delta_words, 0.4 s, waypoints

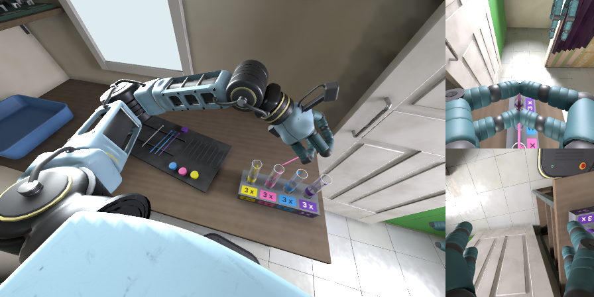R 466 315 5, 0 100 0, -90 0 44, 112, tips 19 -66 131, 19 66 131, -19 66 131, -19 -66 131. L 227 263 200, 83 52 -22, -26 0 -97, 0, tips 19 6 110, 19 -7 109, -19 -6 108, -19 6 108. Base. Head 26 53. Camera 566, 0 80 59, 100 0 0

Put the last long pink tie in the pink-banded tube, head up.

R tipaway 0 L left 56 down 86 away 16 tipaway 2 tipleft 10t500495496i500509493m500506496r500494496 B500500500
